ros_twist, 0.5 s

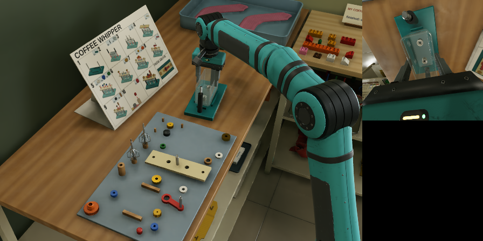R 477 -690 94, 0 -1 -100, 97 -23 0, 58. Camera 458 527 980, 7 -74 -67, -100 -10 1

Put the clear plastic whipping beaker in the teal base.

twist: {linear: {x: -0.001, y: 0.000, z: -0.012}, angular: {x: 0.00, y: 0.00, z: 0.00}}
gripper: {position: 0.073}
